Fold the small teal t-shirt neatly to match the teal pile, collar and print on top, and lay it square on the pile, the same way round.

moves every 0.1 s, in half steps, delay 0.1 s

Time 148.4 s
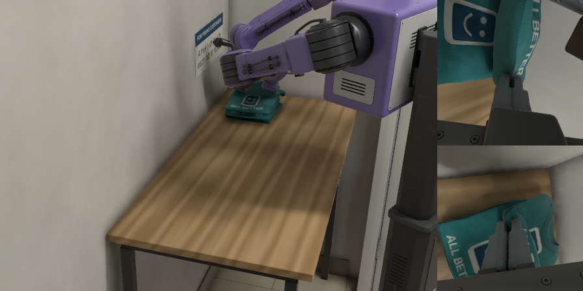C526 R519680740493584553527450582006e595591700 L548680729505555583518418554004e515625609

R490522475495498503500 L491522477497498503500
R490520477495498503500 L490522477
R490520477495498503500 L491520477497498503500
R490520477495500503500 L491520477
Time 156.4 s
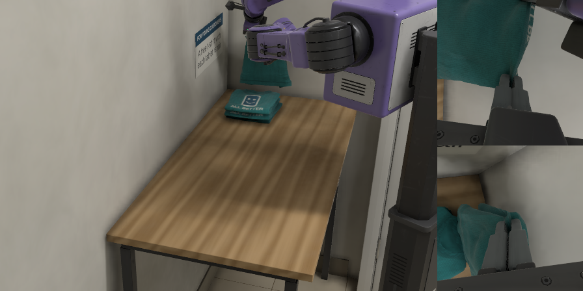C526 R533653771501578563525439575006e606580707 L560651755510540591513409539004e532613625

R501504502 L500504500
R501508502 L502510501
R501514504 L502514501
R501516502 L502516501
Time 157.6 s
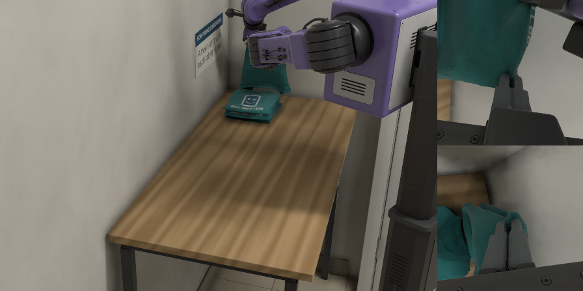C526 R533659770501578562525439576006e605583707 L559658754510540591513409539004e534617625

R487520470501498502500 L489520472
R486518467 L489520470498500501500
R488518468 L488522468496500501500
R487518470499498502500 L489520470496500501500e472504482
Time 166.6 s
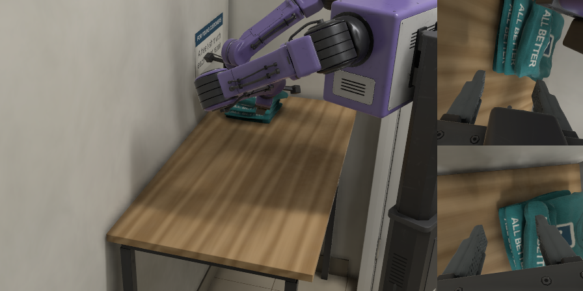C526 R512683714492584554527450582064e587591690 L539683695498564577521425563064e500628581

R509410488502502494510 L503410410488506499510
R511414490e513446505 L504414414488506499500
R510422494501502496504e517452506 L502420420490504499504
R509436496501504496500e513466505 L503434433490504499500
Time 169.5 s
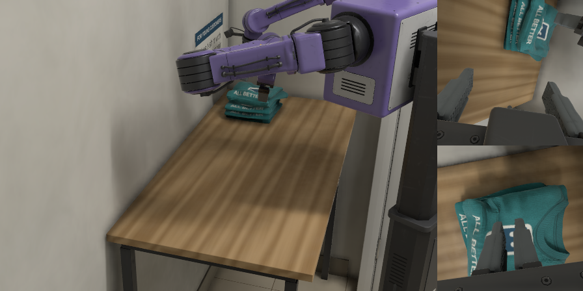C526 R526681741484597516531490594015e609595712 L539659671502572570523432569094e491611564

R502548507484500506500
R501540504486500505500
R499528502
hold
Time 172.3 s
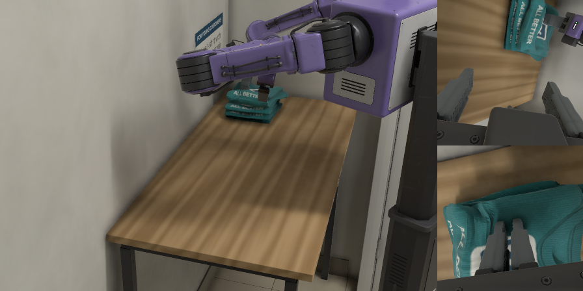C526 R526692742481598506531500595010e608604710 L539659671502572570523432569094e491611564

R500504500
R498504501
hold
hold
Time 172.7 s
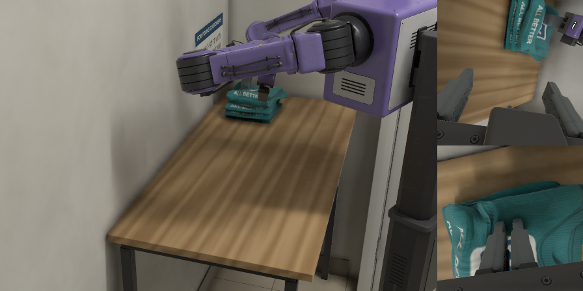C526 R526693742481598506531500595010e608605710 L539659671502572570523432569094e491611564

R500502500
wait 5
R500502500
hold
R500504500
hold
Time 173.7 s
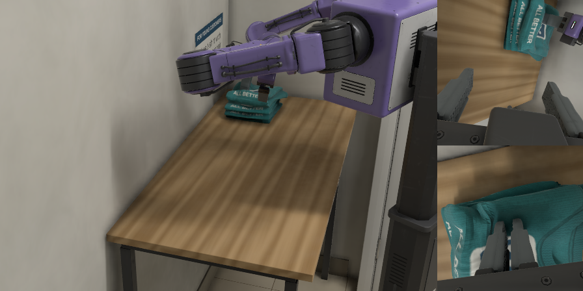C526 R526693742481598506531500595010e607605709 L539659671502572570523432569094e491611564

hold
R498502499
hold
R498504499500500500506
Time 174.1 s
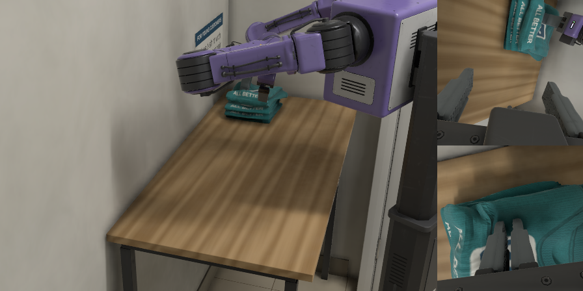C526 R526694742481598506531500595010e607605709 L539659671502572570523432569094e491611564

R499502498
R498502493500500500506
R497502489
R497502489499500502506
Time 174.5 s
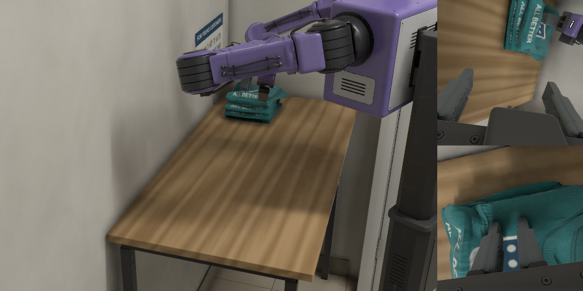C526 R526694742482598506531500595022e607605709 L539659671502572570523432569094e491611564

R497502489
R496502491500500500506
R496502491
R496502491500500500506
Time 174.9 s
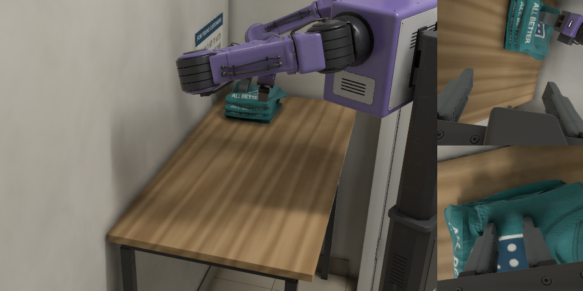C526 R525694740481598506531500595033e607605709 L539659671502572570523432569094e491611564

R496502491
R496502491500500500507
R496502491
R497502489500500500506
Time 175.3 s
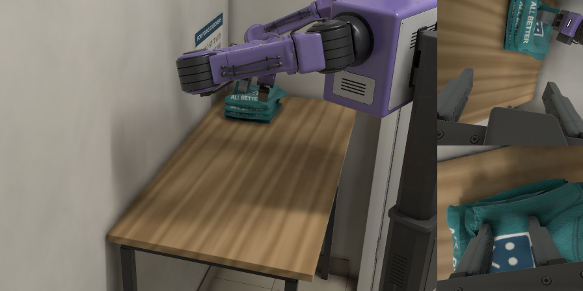C526 R525695739481598506532500595046e606605709 L539659671502572570523432569094e491611564

R497500489
R497498489500500500506
R496498491
R496500491500500500506
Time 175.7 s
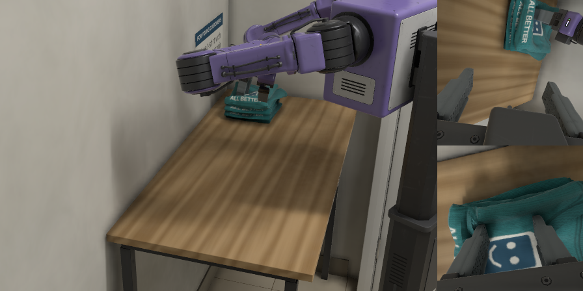C526 R524695737481598506532500595058e606605709 L539659671502572570523432569094e491611564

R496502491
R497500489500500500506
R497498489
R497500489500500500506
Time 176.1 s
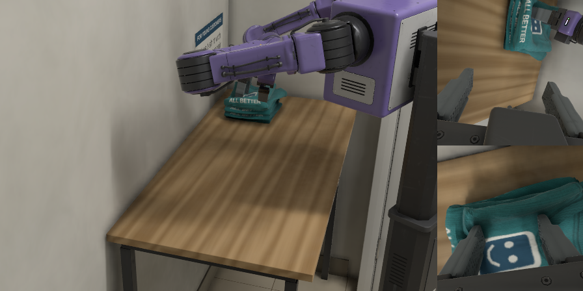C526 R524695736481598507532500595070e606604709 L539659671502572570523432569094e491611564

R496502491
R496504491500500500506
R496504491
R496504491500500500506
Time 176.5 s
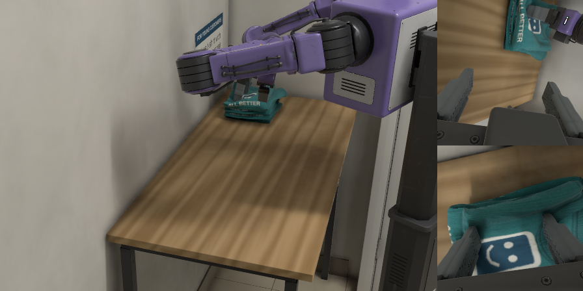C526 R523695735481598507532500595081e605604708 L539659671502572570523432569094e491611564

R496502491
R496500491500500500507
R498500491
R498502493
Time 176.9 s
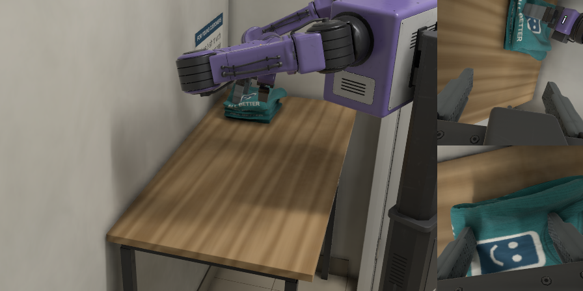C526 R523695733481598507532500595094e605604708 L539659671502572570523432569094e491611564

hold
R499504498
hold
hold
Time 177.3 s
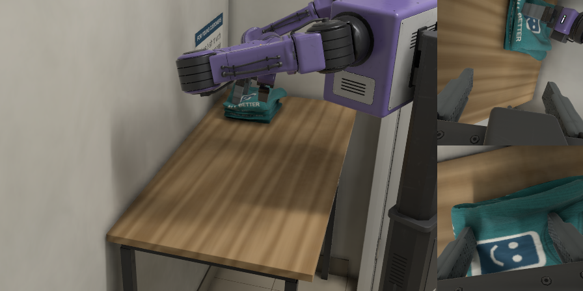C526 R522696733481598507532500595094e605604708 L539659671502572570523432569094e491611564

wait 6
R500500500
R501500502
hold
R503502505
R503502505
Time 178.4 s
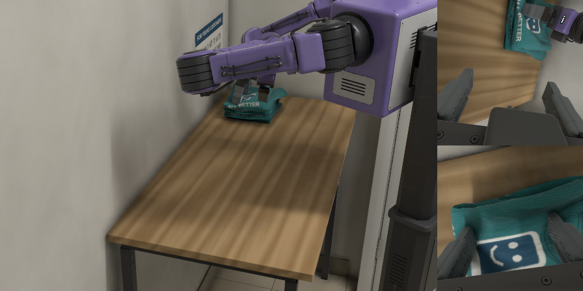C526 R522696733481598507532500595094e605604708 L539659671502572570523432569094e491611564

R504502507
R504502509
R506500510
R506502510
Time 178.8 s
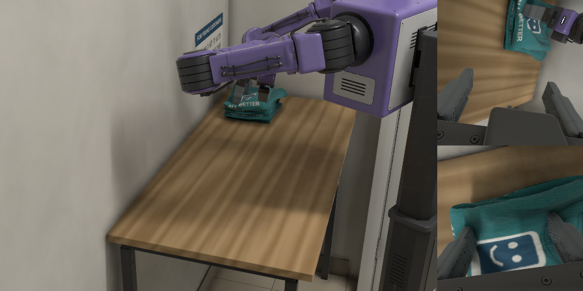C526 R523696734481598507532500595094e605604708 L539659671502572570523432569094e491611564

R506502510
R506502510
R505502512
R505502512
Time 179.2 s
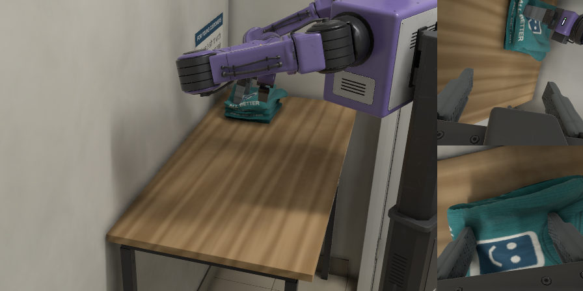C526 R524696735481598507532500595094e605605708 L539659671502572570523432569094e491611564

R505502512
R506502510
R506500510
R506502510
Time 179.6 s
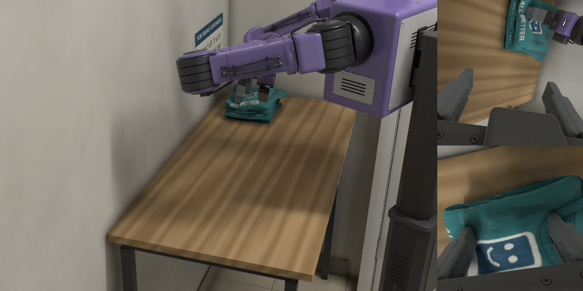C526 R524696737481598506532500595094e606605709 L539659671502572570523432569094e491611564

R506502510
R504502507
R504502507
hold
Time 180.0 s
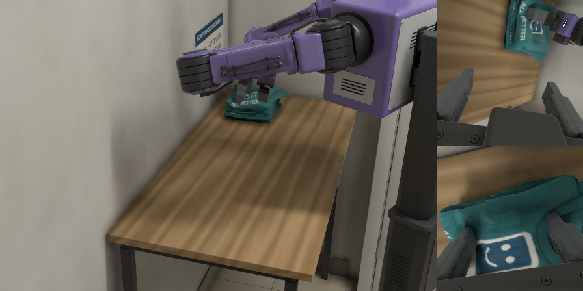C526 R525696738481598506532500595094e606605709 L539659671502572570523432569094e491611564

hold
hold
R502494501
R504484501
R506470500
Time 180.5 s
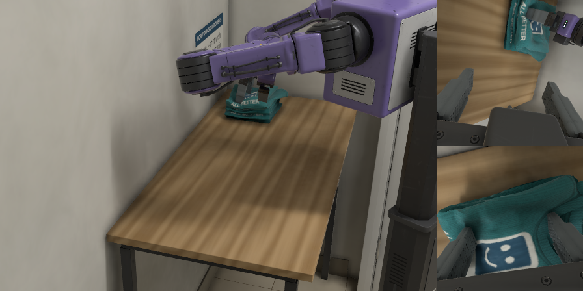C526 R526696738481598506532500595094e606605709 L539659671502572570523432569094e491611564

R509460498
R507452496
R505446497
R501440496501500498500
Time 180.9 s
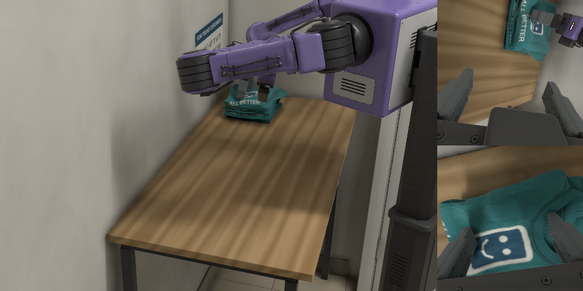C526 R527691738481598507532499595094e609601711 L539659671502572570523432569094e491611564

R499432496501500496500
R497424495
R495418495501500496500
R491416494502500494500
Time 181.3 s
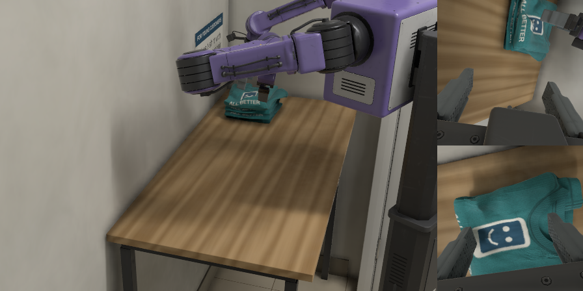C526 R527680738482598507532499595094e611592712 L539659671502572570523432569094e491611564

R489416493e497460495
R486422492503500495500e496468493
R483428494
R483438494
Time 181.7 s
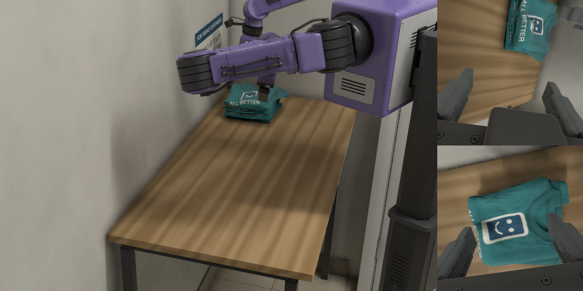C526 R525669737484598508532497595094e610588712 L539659671502572570523432569094e491611564

R485446494501500496500
R489464495
hold
hold
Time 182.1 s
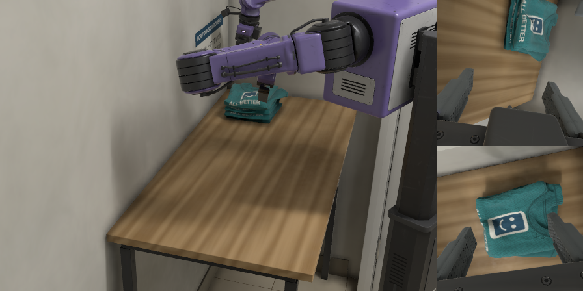C526 R523660736486599509532496595094e609584710 L539659671502572570523432569094e491611564

hold
hold
R504502501500504500500
R508504502500510500500
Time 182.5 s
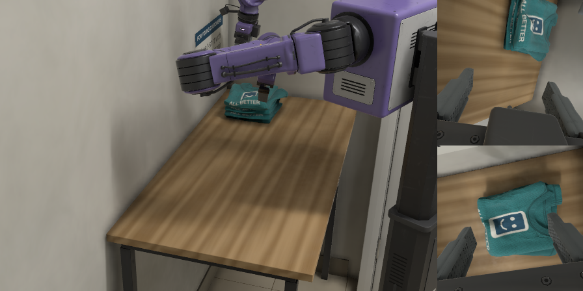C526 R522659736487599509531495595094e608584710 L539659671502572570523432569094e491611564

R511506505500516500500
R513506505499522502500
R513508505498524501500
R515508506498526501500
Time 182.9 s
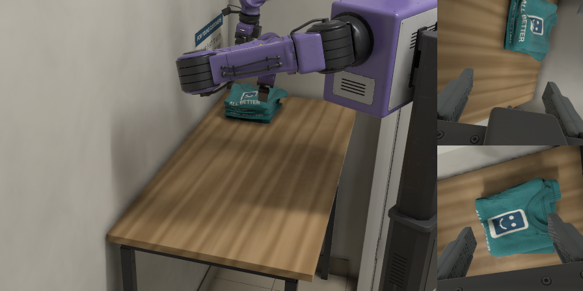C526 R524660736487599510539496592094e609583710 L539659671502572570523432569094e491611564

R514510508498528499500
R514512508498530499500
R515512506498532499500
R515514506498532499500
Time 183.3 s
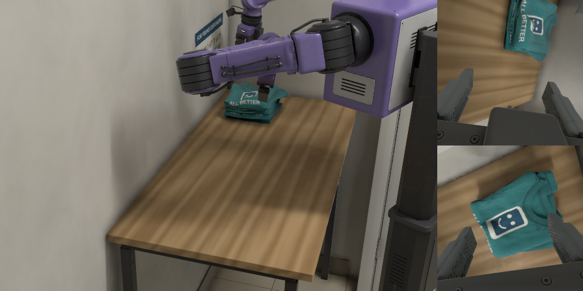C526 R526662738489599511554497584094e610583710 L539659671502572570523432569094e491611564

R517516506498534499500
R517518506498536499500
R517518506498538499500
R517520506498538499500
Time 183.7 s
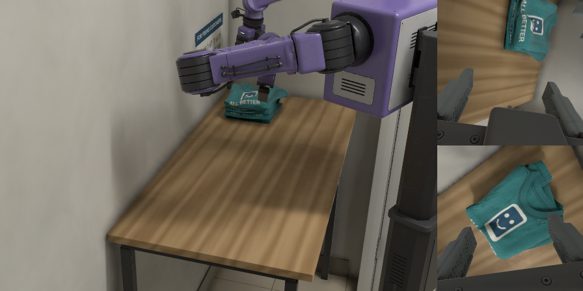C526 R528664738491599512567498574094e610582710 L539659671502572570523432569094e491611564

R514522508498540501500
R515524506498540501500
R513526505496542501500
R513526505496542499500e492512498
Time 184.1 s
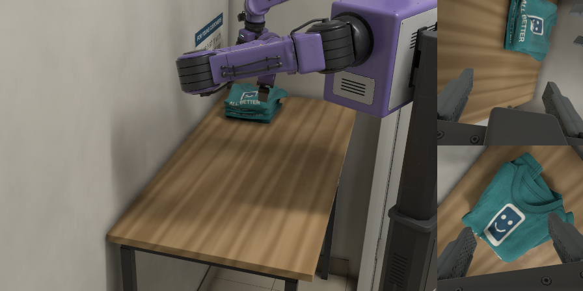C526 R531668739493599512581499559094e609582710 L539659671502572570523432569094e491611564

R511528505496542499500e492516498
R511530505498542499500
R509532504498542499500
R507532506498540499500
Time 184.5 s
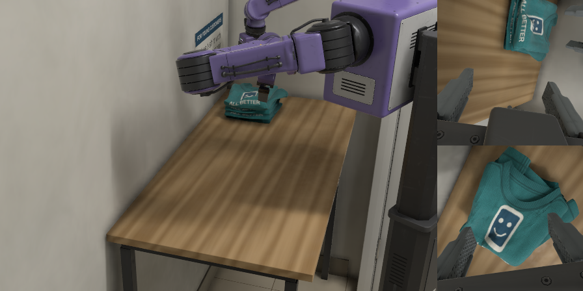C526 R533673740496599511593499537094e608585710 L539659671502572570523432569094e491611564

R507532504498540501500
R505534503498540501500
R505534503498540501500
R503534503498538499500
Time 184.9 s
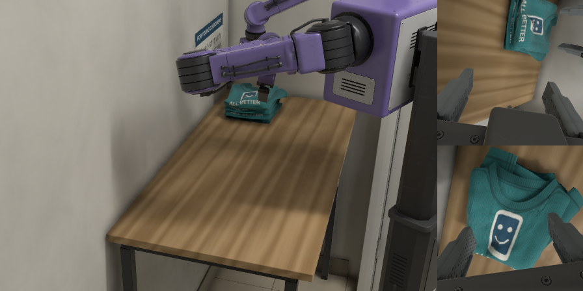C526 R533677741498599511598500518094e606586709 L539659671502572570523432569094e491611564

R504534501498536499500
R502534501498536499500
R502532501498534499500
R501532502498532499500
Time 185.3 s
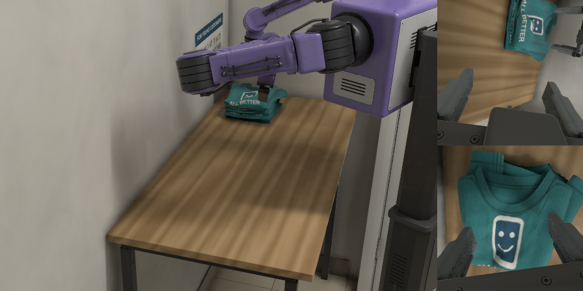C526 R534682741500600510600500499094e604590708 L539659671502572570523432569094e491611564

R499530502498530499500
R500530500498528499500
R500528500498526501500
R498526499498524501500
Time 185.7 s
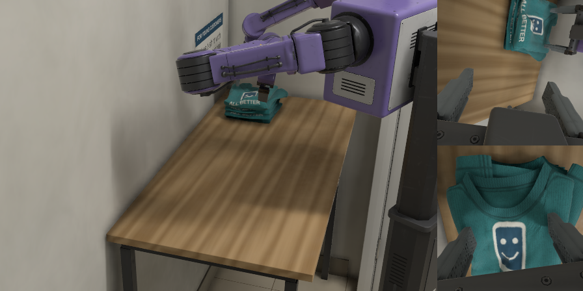C526 R534688741502600508598500481094e601595706 L539659671502572570523432569094e491611564

R498524499499522502500
R498522499500520500500
R500516500500514500500
hold
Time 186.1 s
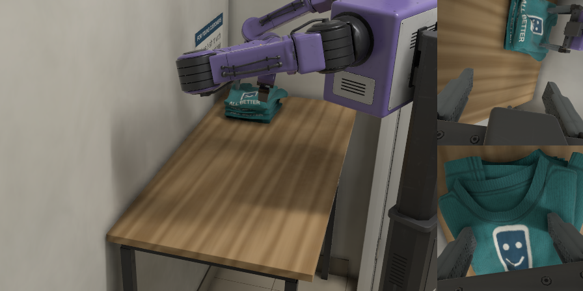C526 R534691741502600507596500470094e600598704 L539659671502572570523432569094e491611564

R499502502500504500500
R500500500
hold
hold
hold
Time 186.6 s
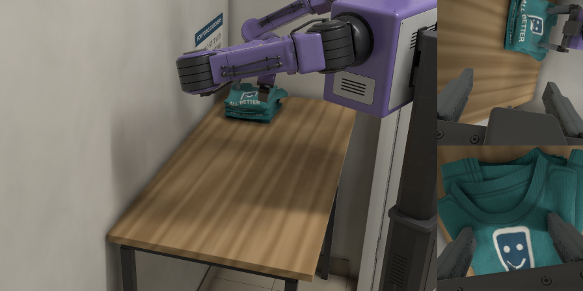C526 R534691741502600507595500469094e599599704 L539659671502572570523432569094e491611564

R500502500
hold
R500504500
R500504500
R500504500
R500504500
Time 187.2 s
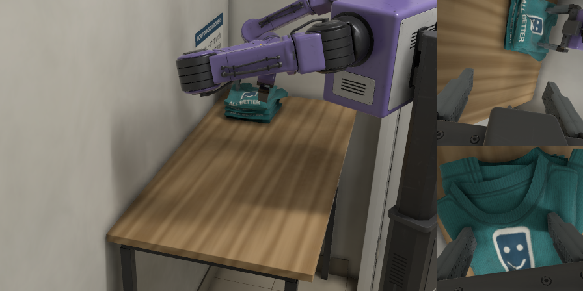C526 R534692741502600507595500469094e599599704 L539659671502572570523432569094e491611564

R500504500
R500504500
hold
hold
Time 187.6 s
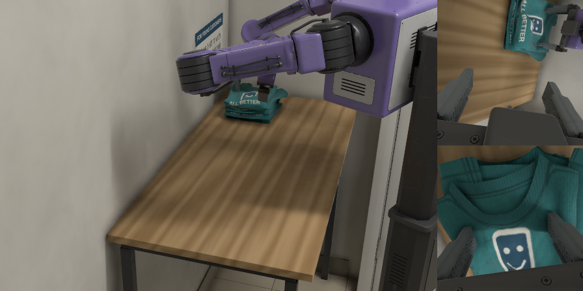C526 R534693741502600507595500469094e599600704 L539659671502572570523432569094e491611564

hold
R500502500
hold
hold
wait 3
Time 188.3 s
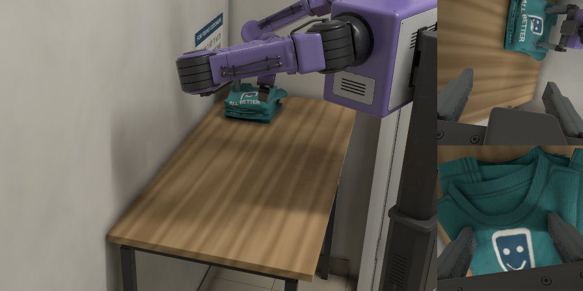C526 R534693741502600507595500469094e599600704 L539659671502572570523432569094e491611564

R502502501
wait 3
R500502500
hold
hold
R500502500
hold
R500504500
R500504500
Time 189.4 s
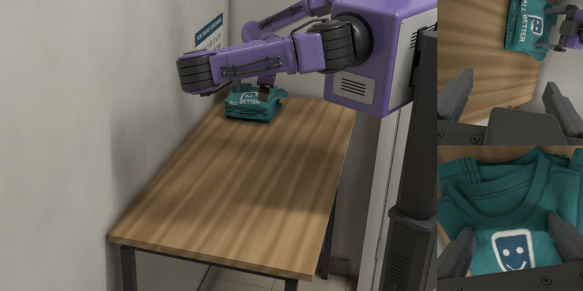C526 R534694742502600507595500469094e599601704 L539659671502572570523432569094e491611564

hold
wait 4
R501502502
hold
R503502505
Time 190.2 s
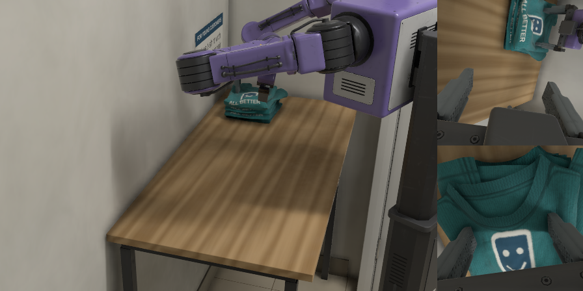C526 R534694742502600507595500469094e599601704 L539659671502572570523432569094e491611564

R505502505
R504502507
R504504507
R506504508
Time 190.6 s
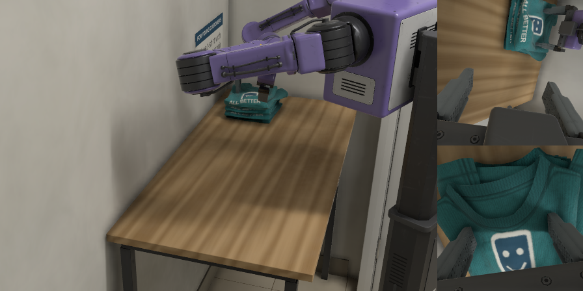C526 R534694742502600507595500469094e599601704 L539659671502572570523432569094e491611564

R506504508
R506502508
R506502508
R506502508
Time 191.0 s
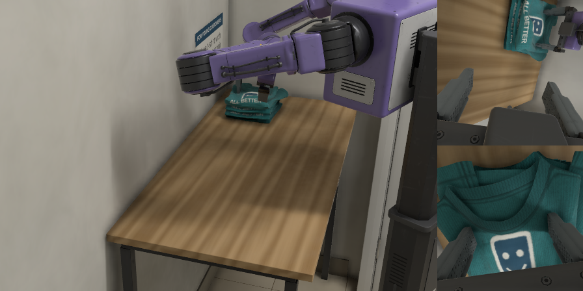C526 R535695743502600507595500469094e599602704 L539659671502572570523432569094e491611564

R506502508
R504500507
R504500507
R504502507
